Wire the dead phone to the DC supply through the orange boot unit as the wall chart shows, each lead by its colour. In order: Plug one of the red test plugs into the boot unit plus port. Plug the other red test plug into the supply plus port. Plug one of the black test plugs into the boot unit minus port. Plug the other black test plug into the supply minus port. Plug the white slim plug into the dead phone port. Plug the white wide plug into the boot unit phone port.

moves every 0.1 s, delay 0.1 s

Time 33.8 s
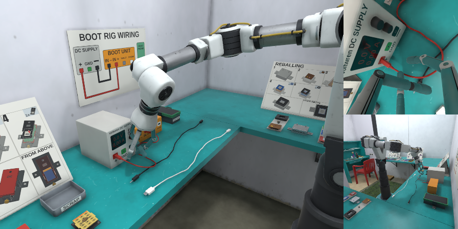C522 R464604420467590530566545440050t500553655i518510699m482510699e549514457

R543494550498525498500
R541496552498526498500
R540497554498526498500e541495535
R539498555498526498500e542496533
R538498555498526498500e544496532
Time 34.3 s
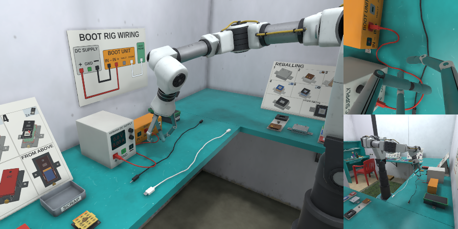C522 R483601443481591537540541418050t500553655i518510699m482510699e563513470

R538499556497526498500e547498531
R538498556498526499500
R538499557498526499500
R538499556498526499500
R538500557497526499500
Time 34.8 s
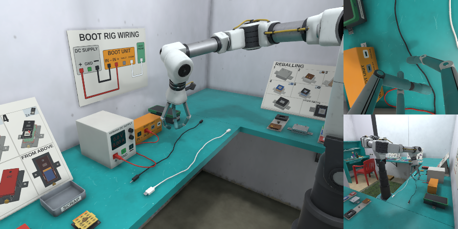C522 R501601468497593537506537407050t500553655i518510699m482510699e579512480

R538500557497525500500
R538501556498525500500
R537502553498524500500
R534503549498522500500e540498512
R530504544499520501500e534501509
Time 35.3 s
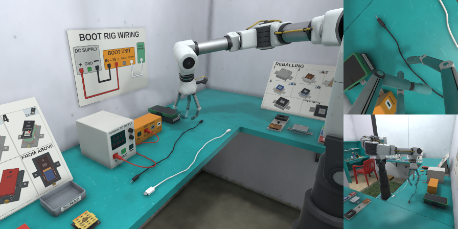C522 R519601492510594531472533410050t500553655i518510699m482510699e595512485

R526506539499518501500e530502507
R521509531499514501500
R516511524499511500500
R509508514500506500500
R504505506
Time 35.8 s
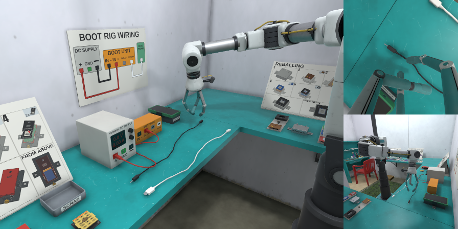C522 R529604507516595526452531418050t500553655i518510699m482510699e602513487

hold
hold
hold
R503509504
R506517510
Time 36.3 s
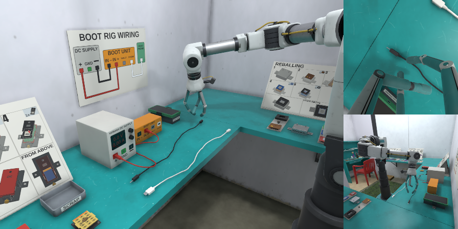C522 R530606508516595527451531419050t500553655i518510699m482510699e602513487

R508525513
R507527512
R505526508
R503523505
R502519502
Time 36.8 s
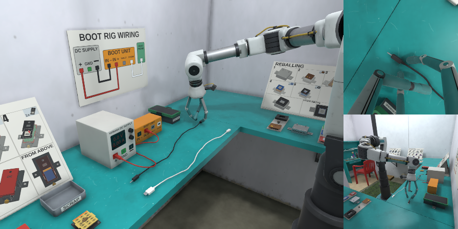C522 R532616513516595526451531419050t500553655i518510699m482510699e603518486

R501515500
R501509498
Rm501501501
R501504499i500502501m501502501
Ri500504502m501504502
R501504499i499506502m501506502
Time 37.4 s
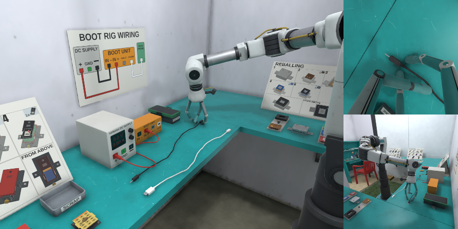C522 R532619514516595527451531419049t500553655i518508699m483508699e603520486

Ri499507503m501507503
Ri478491492m522490492
Ri478490492
Ri486491494m513491494
Ri488497495m512498495
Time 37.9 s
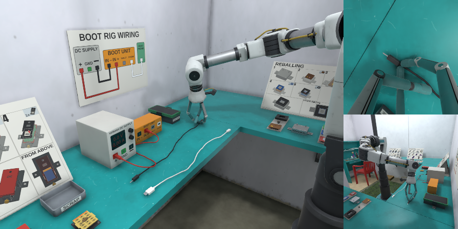C522 R533620514516595526451531419032t500553655i507502696m494501696e603520486

Ri486498495m514498495
Ri485497494m516497494
Ri484496494
hold
hold
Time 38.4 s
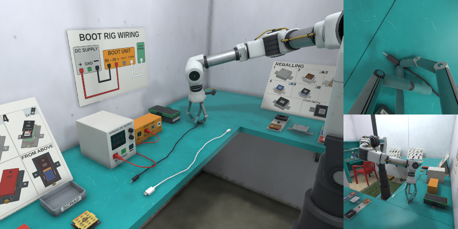C522 R533620514516595527451531419031t500553655i506501696m494501696e603520486

hold
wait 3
R500499498
hold
hold
hold
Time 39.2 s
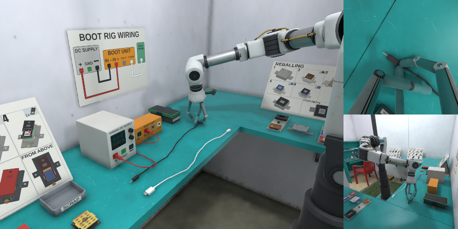C522 R533620514516595527451531419031t500553655i506501696m494501696e603520486

R500491498
R499481497500499500500
R498472496500495500500
R497468493500491500500
R496469491500488500500
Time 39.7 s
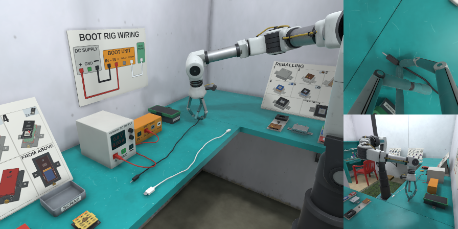C522 R532612513515595527455531416031t500553655i506501696m494501696e605516487

R495472490500487500500
R496482491500490499500
hold
hold
R500500498
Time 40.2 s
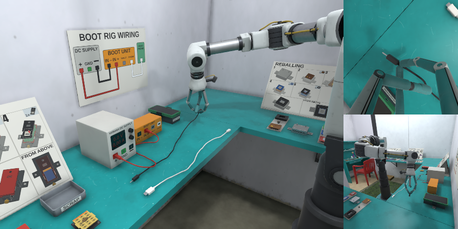C522 R531605511512595529466531411031t500553655i506501696m494501696e607513488

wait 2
R492499486500494500500
R484498474500487500500e500499500
R477497463500481500500e497497500
R474496459500479500500
R473496458500478500500
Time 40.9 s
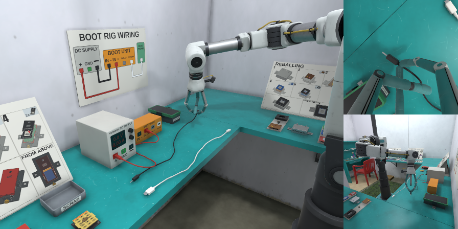C522 R525604503507595530480531407031t500553655i506501696m494500696e603512487

R472497457500478500500
R472498457500478500500
R472499456499478500500
R473499457499478500500
R473500458499478500500
